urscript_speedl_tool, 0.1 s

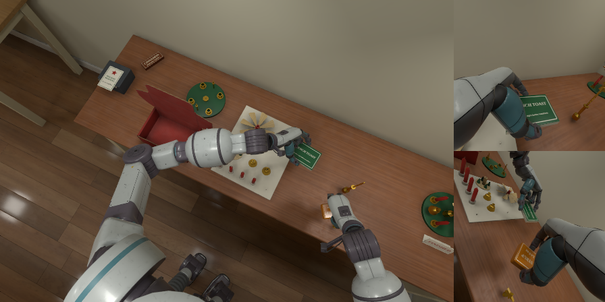R 394 1079 100, 20 98 3, -10 -1 100, 32, tips 22 21 153, 22 92 155, 9 56 78. L 306 1111 336, 57 73 -36, -55 2 -83, 53, tips 22 -7 153, 21 -107 154, 9 -56 79. Base. Camera 2057, 0 96 29, 100 0 0

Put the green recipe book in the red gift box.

speedl(in_tool([-0.003, 0.003, -0.001, 0.00, 0.00, 0.00]), a=5) # right
rq_move(218) # right
set_thumb([0.000, 0.000, 0.000]) # right
set_index([0.000, 0.000, 0.000]) # right
set_middle([0.000, 0.000, 0.000]) # right
speedl(in_tool([0.003, 0.215, -0.076, -0.15, -0.03, 0.13]), a=5) # left
rq_move(173) # left
set_thumb([0.000, 0.011, 0.005]) # left
set_index([0.000, 0.000, 0.000]) # left
set_middle([0.000, 0.000, 0.000]) # left
set_base([0.000, 0.000, 0.00])
